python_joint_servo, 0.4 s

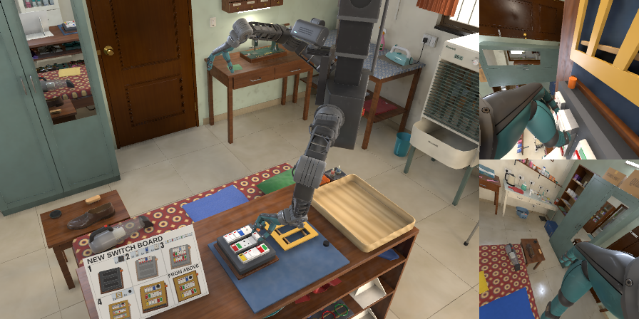R joints 123 8 -90 68 -93 88 -120, 586 39 652, 0 0 -100, 100 0 0, 96, tips 15 -12 123, 21 106 124, 4 106 125, -13 107 122. L joints -3 95 -80 122 118 60 -99, 249 493 94, 46 63 -62, -78 63 6, 26, tips 16 -18 125, 16 -72 125, 6 -45 62, -11 -43 56. Torso joints 504. Base. Camera -79 1680 1380, 27 -77 -58, -94 -33 0
right.servo_j([2.149, 0.145, -1.567, 1.191, -1.630, 1.540, -2.096])
right.gripper.move(0.096)
right.move_thumb(0.015, -0.012, 0.123)
right.move_index(0.021, 0.106, 0.124)
right.move_middle(0.004, 0.106, 0.125)
right.move_ring(-0.013, 0.107, 0.122)
left.servo_j([-0.044, 1.667, -1.401, 2.136, 2.061, 1.044, -1.734])
left.gripper.move(0.026)
left.move_thumb(0.016, -0.018, 0.125)
left.move_index(0.016, -0.072, 0.125)
left.move_middle(0.006, -0.045, 0.062)
left.move_ring(-0.011, -0.043, 0.056)
torso.move(0.504)
base.move(0.000, 0.000, 0.000)

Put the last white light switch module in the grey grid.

right.servo_j([2.149, 0.146, -1.567, 1.190, -1.630, 1.540, -2.097])
left.servo_j([-0.055, 1.640, -1.416, 2.090, 1.984, 1.073, -1.633])
left.gripper.move(0.010)
left.move_thumb(0.018, -0.039, 0.120)
left.move_index(0.018, -0.052, 0.120)
